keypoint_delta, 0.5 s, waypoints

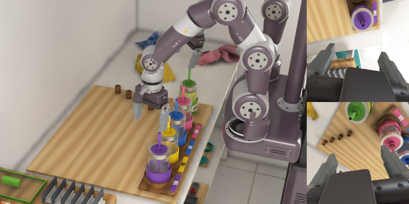R 141 918 1784, -25 96 12, 54 24 -80, 94. L 11 918 1340, -1 100 0, 78 1 -63, 94. Base. Camera 1211, 1 53 85, 100 -2 0

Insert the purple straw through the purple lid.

done
